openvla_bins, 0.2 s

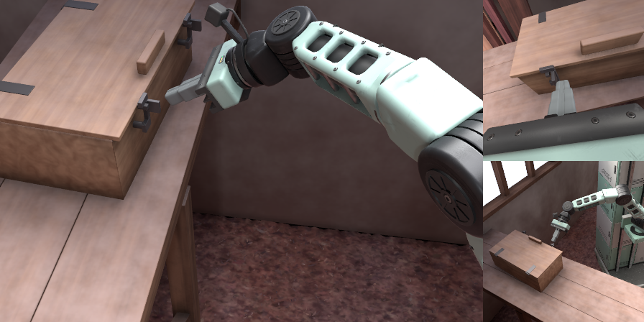R -103 -101 929, -82 27 51, 21 -69 70, 0. Camera 1609, 1 -71 -70

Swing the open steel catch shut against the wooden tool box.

153 122 117 128 128 129 93
